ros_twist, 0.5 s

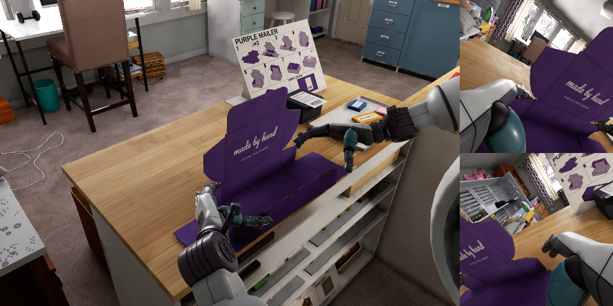R 551 -279 52, 4 90 -43, 100 -6 -3, 119, tips 21 -35 140, 30 150 140, 6 151 140. L 559 35 55, 4 -91 -41, -100 -6 3, 119, tips 22 29 142, 30 -143 145, 6 -143 147. Base. Camera 100 492 652, 61 -56 -57, -68 -74 0

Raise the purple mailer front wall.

right_twist: {linear: {x: 0.002, y: 0.003, z: -0.004}, angular: {x: 0.01, y: 0.00, z: 0.02}}
right_gripper: {position: 0.119}
right_thumb: {thumb_x: 0.000, thumb_y: 0.000, thumb_z: 0.000}
right_index: {index_x: 0.000, index_y: 0.000, index_z: 0.000}
right_middle: {middle_x: 0.000, middle_y: 0.000, middle_z: 0.000}
left_twist: {linear: {x: 0.000, y: 0.000, z: 0.000}, angular: {x: 0.00, y: 0.00, z: 0.00}}
left_gripper: {position: 0.119}
left_thumb: {thumb_x: 0.000, thumb_y: 0.000, thumb_z: 0.000}
left_index: {index_x: 0.000, index_y: 0.000, index_z: 0.000}
left_middle: {middle_x: 0.000, middle_y: 0.000, middle_z: 0.000}
cmd_vel: {linear: {x: 0.000, y: 0.000}, angular: {z: 0.000}}
